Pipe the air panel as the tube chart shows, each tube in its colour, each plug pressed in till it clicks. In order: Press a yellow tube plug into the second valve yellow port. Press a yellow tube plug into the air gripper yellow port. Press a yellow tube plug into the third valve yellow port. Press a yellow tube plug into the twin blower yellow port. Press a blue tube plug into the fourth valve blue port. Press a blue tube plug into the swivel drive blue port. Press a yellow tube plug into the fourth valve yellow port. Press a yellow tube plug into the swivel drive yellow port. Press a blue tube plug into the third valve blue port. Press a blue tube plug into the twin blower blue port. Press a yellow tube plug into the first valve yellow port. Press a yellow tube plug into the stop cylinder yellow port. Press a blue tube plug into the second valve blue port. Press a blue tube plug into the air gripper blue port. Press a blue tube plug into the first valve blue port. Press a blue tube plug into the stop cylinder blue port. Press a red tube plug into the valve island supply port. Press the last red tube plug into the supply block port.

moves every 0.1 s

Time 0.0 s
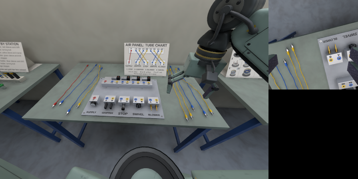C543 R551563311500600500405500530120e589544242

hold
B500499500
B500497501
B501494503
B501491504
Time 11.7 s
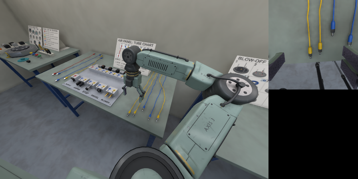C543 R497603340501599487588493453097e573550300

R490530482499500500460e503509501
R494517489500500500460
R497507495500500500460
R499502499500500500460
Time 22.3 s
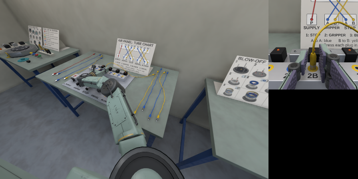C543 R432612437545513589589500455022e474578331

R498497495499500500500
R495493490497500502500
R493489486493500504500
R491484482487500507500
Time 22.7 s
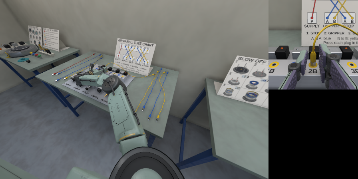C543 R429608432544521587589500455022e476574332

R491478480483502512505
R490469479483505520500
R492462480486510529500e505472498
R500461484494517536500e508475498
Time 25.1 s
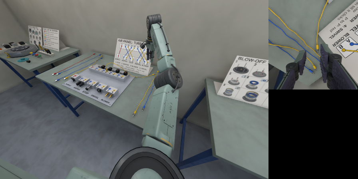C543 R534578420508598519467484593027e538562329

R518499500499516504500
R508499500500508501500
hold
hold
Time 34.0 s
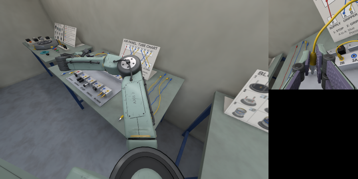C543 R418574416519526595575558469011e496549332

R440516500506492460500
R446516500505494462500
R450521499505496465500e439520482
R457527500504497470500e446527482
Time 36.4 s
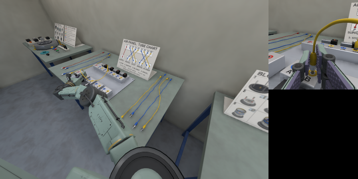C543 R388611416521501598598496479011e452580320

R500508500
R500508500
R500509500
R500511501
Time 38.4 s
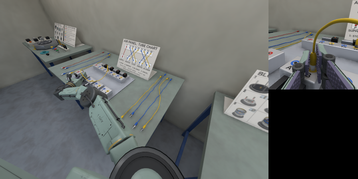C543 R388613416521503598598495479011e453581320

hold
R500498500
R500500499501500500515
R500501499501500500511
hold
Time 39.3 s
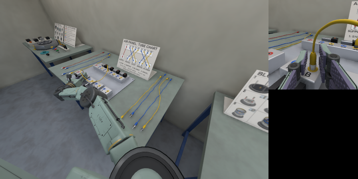C543 R388613415521501598598495479022e452582320

R498493489497500501500
R497489485493500502500
R496483481486500503500
R496479479480500504505
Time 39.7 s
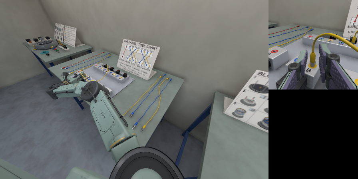C543 R386608408520516596598496480022e456574322

R495470478476500506500e513463505
R497464479475501508500e511465502
R503460479477502509500e513467502
R510461477479503509500e518469503
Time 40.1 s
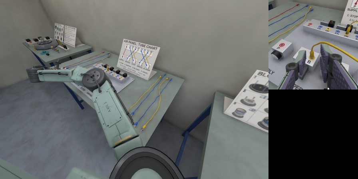C543 R387592399518550585598500479027e462560324

R523469474482504508500
R534481471483504508500
R544491468484505508500
R551497464484505508500e557489514
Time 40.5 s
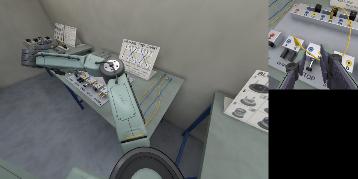C543 R402585385514571569596507473027e479551329

R554501462484505508500e559493512
R554502463484506507500e557499508
R555503462483507506500e555504505
R558502460482507506500e559496499
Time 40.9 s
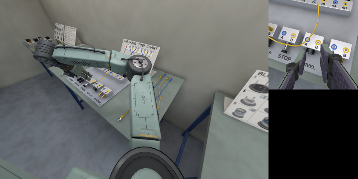C543 R425585369510585551593510464027e504549333

R558503459481507506500e561496494
R555505461482507506500e558495490
R553511463482507505500e556499487
R552514463482507504500e554508486
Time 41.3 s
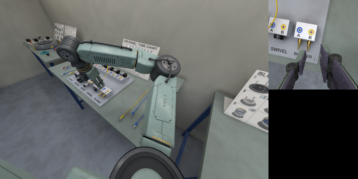C543 R449588352506596528588508453027e530548328

R552517462482507504500e556507481
R551519463483507504500e555507476
R550521464483507504500e553515475
R549523465482507503500e551511469
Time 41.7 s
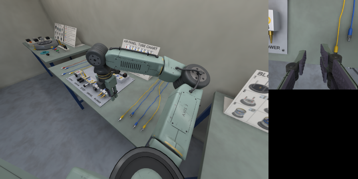C543 R470597337501600505583502444027e554552319

R544525469484506503500e544510469
R535527475487505502500e536517475
R523529483491504501500e523521485
R514528490495502500500e514518492
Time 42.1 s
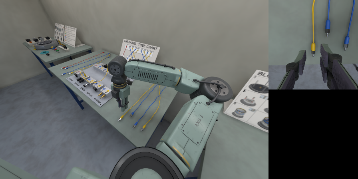C543 R483608327498599489579495439027e569559308

R507521495497501500500e507513496
R502514499
R500507501
hold
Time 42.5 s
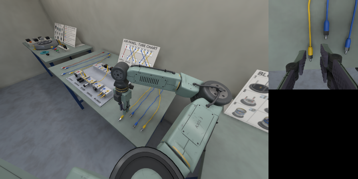C543 R484613327498599487579493439027e571563307

R500500500
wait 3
R500501500
R500502500
hold
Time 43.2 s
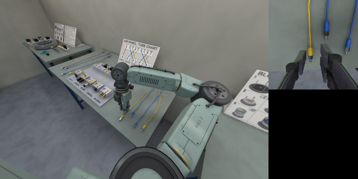C543 R484614327498599487579493439027e571563307

hold
R499502500
R495512498
R492522495
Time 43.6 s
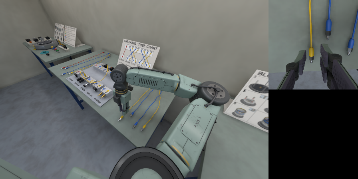C543 R483617326498599487579493439027e570564308

R494527496500499500500e497510505
R496527497
R499520499
R499512500
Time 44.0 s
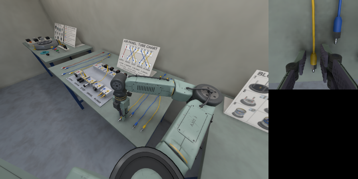C543 R481627325498599487579493440027e570569310

hold
R501503500500500499473
hold
hold
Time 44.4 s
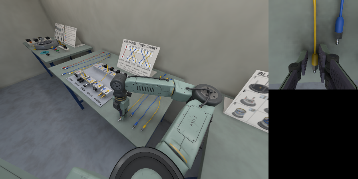C543 R481627326498599488579494440017e570569310

hold
hold
hold
hold
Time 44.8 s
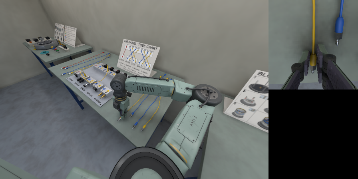C543 R481627326498599488579494440013e570569310

hold
hold
hold
R500497500500500500500
R500490501501500500500
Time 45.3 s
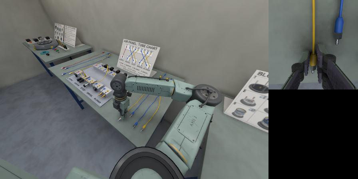C543 R481627325498599488579494440012e570569310

R499480506502500499500
R498473512503499499500e494481503
R497467521505498498500
R496464529508498497500
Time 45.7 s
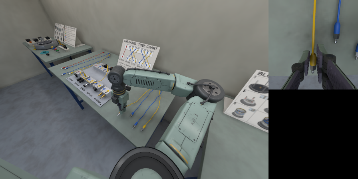C543 R480616331500600493580495440012e567562311

R494461538511498496500
R493458546513497494500e478468509
R493458548514497493500e475467509
R492457550514497494500e474469507
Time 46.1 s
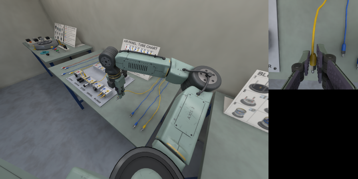C543 R478599349508599510582499443012e558550315

R492458549515497494500e474472506
R492458549515498493500e472472505
R491457548515498492500
R490455549516498492500
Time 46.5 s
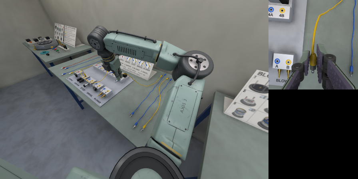C543 R474580370517594530584502446012e546538317

R490455548517498491500e468486508
R490457546516498491500e468491509
R489463545516499491500e468491508
R489470544516499490500e469498510
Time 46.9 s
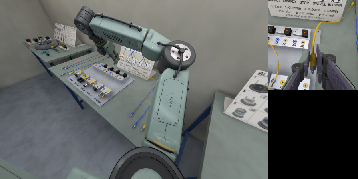C543 R469562390527582550586503448012e531533321

R487485544518500489500e470504512
R485501546519500488500e471514515
R482518546521501486500e470523518
R480531544522501485500
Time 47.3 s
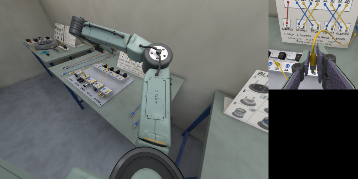C543 R463560409541561568585501448012e518538327

R478538538522502485500
R478539532520503485500
R479543525519503486500
R482543517516502488500
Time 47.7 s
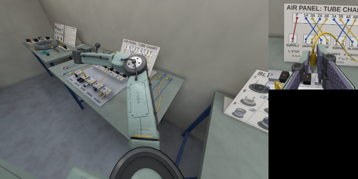C543 R454576423554529579582498443012e501551333

R487545510511502491500
R491546506507501494500e478530504
R496544503504500497500e487524503
R499536501
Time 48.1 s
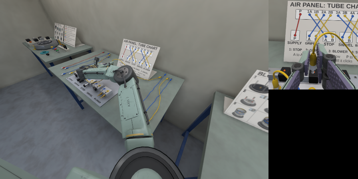C543 R450595426558514580581498441012e491563335

R501530501
R501524501
R500516501
R500508501
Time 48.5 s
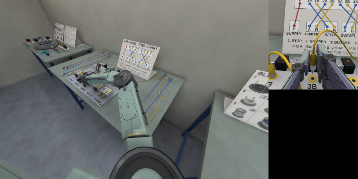C543 R450605427558514580581498442012e490569335

hold
R501501500
hold
hold
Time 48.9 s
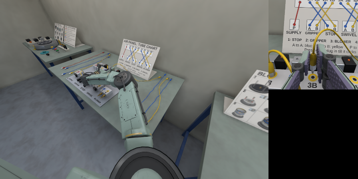C543 R451606427558514580581498442012e490570335

hold
R500502500
R500504500
R500506499
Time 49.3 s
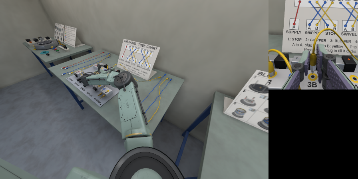C543 R451607427558514580581498442012e490570335

R500506499
R500506500
R500505500
R500505500
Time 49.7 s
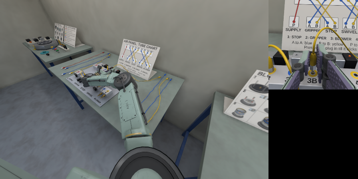C543 R451609427558514580581498442012e490572336

R500506500
R500507500
R500508500
R500508500
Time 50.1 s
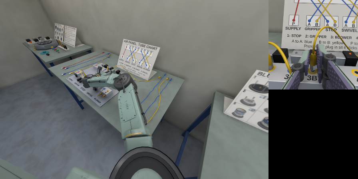C543 R451611427558513580581498442012e489573336

R500509500
R500511501
R500513501
R500513501
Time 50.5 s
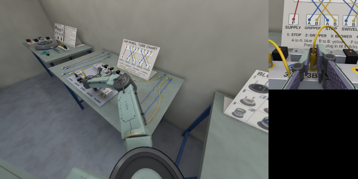C543 R451612427558512580581498442012e489575336

R500513501
R500516501
R500502501500500500500
R500501501498500501500
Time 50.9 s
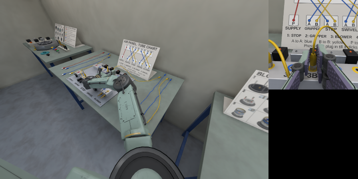C543 R450612427558511581581498442012e489575336

R500501501498500501500
hold
hold
hold
R500497500499500501500
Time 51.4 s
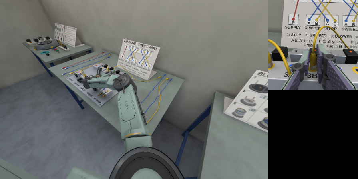C543 R451612427558513580581498441012e489575336

R500495500
R500495500
hold
hold
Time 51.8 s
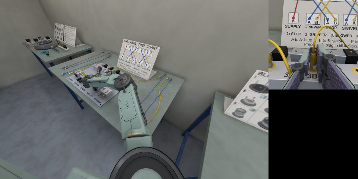C543 R451612427558515580581498441012e490574335

R500498500
R500500499501500499514
R500501499501500499509
hold
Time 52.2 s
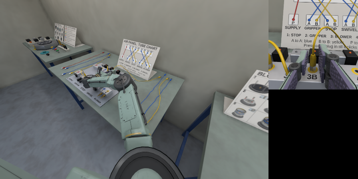C543 R451612427558513580581498441022e489574336

R500503500
hold
R498500498
R497497495499500501500
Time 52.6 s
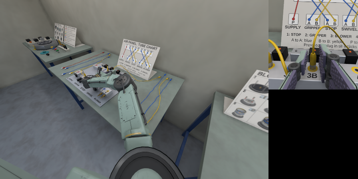C543 R450612426558513580581498441022e489574336

R493493491497500502500
R491489488494500505500
R488483483488500510500
R487477481484502516505
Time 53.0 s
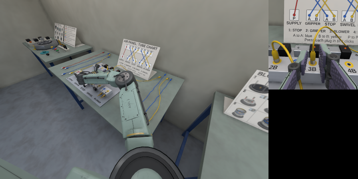C543 R446606420556530577581499442022e491570336

R486467480486505524500
R489464483491510530500e505479498
R498463486500517534500
R508463488507524537500
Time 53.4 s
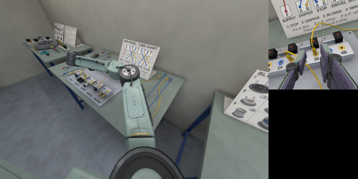C543 R443590413548559565563529428026e495561335

R524473492510529537500e526495501
R538482494512533538500e539486499
R552489495513538539500e552481496
R559493494512540537500e557485492
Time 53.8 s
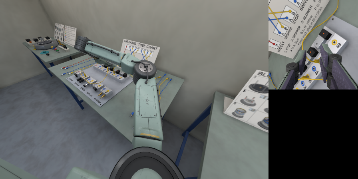C543 R460583410540574555496561421027e511556334

R561496494510541535500e556490489
R560497495508542533500e552496488
R558497495507542531500e546496486
R558497495506543529500e543498485
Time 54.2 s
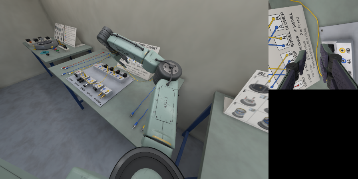C543 R486581408531585543426550454026e534553329

R557496495504543527500e539495483
R558496495503545526500e536499483
R556496494502546524500e530497483
R557496494501547522500e527496483
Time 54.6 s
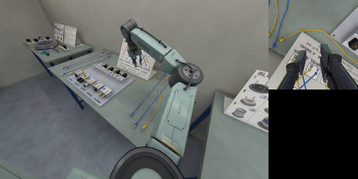C543 R510579405521593529403516517026e549552321

R560495495500550521500e523499485
R561495494499551520500e519503489
R553497495498546516500e514501490
R543498496497537512500e509492491
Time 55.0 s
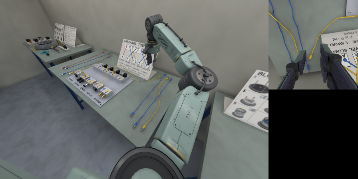C543 R534578403510598516436494577027e558552316

R529498497498526508500e505490492
R518498498499516504500
R509499499499508501500
hold
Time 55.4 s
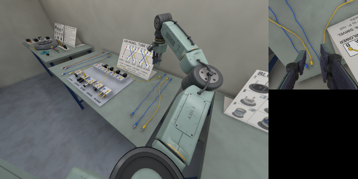C543 R541577402507599512454493588027e559550314

hold
B501500500
B509498499
B522495498
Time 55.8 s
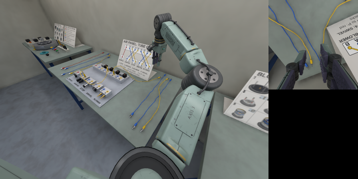C543 R541576402508599512453493588027e559550314

B532492497
B530492497
B518496498
hold
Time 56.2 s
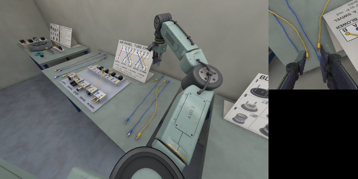C544 R541577402507599512454493588027e558549313

hold
hold
hold
hold
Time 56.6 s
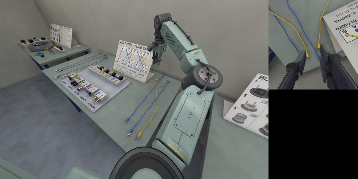C543 R541577402508599512453493588027e559550314

hold
hold
hold
R502504503
R503511506
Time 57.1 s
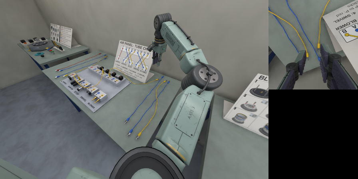C543 R541577403508599512453493588027e559550314

R506525512499501501500
R510537517
R513547522498501502500
R513552524498501502500e488523515
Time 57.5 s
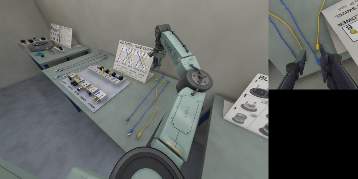C543 R545592410506599510455494589027e557558319

R512549523499501501500e487520514
R511542520500501501500
R508530514
R505518509500500500500
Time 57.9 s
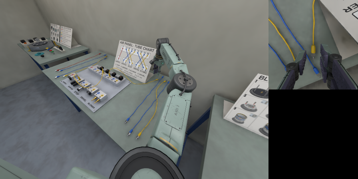C543 R550610418504600508456495590027e551566324

R502507504
hold
R501500500
hold
